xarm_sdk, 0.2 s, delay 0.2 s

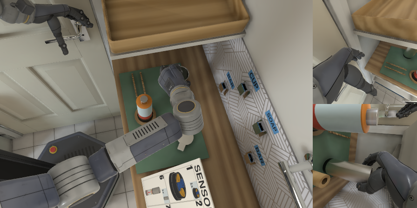R 621 34 144, 66 39 -64, -52 86 0, 52, tips 15 14 124, 24 81 125, 7 81 125, -10 40 61, -21 40 55. L 354 226 242, 27 -34 -90, -77 -63 1, 96, tips 15 12 123, 21 -106 124, 4 -106 125, -13 -107 122, -28 -104 102. Base. Camera 410 -261 786, 15 34 -93, 93 -36 2
right.set_servo_cartesian([621.2, 33.8, 143.5, -179.7, 49.8, -148.8])
right.set_gripper_position(459)
right.move_thumb(15.1, 13.8, 124.3)
right.move_index(23.8, 80.5, 125.2)
right.move_middle(6.6, 80.8, 124.9)
right.move_ring(-9.6, 40.0, 61.3)
right.move_little(-20.8, 39.8, 55.3)
left.set_servo_cartesian([354.0, 226.0, 241.5, 179.5, -26.0, -50.4])
left.set_gripper_position(850)
left.move_thumb(15.0, 12.0, 123.1)
left.move_index(21.1, -105.6, 124.2)
left.move_middle(4.0, -106.2, 125.3)
left.move_ring(-12.6, -106.9, 121.5)
left.move_little(-28.2, -104.4, 102.2)
base.move(0.0, 0.0, 0.0)

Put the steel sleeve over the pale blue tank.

right.set_servo_cartesian([601.4, 18.0, 186.5, -180.4, 54.3, -145.1])
right.set_gripper_position(327)
right.move_thumb(16.2, 31.5, 122.1)
right.move_index(22.9, 70.9, 124.4)
right.move_middle(6.5, 72.2, 123.1)
right.move_ring(-9.5, 40.9, 56.7)
right.move_little(-21.1, 40.6, 52.2)
left.set_servo_cartesian([353.9, 226.0, 241.6, 179.5, -26.0, -50.4])
base.move(-0.1, 0.1, 0.0)
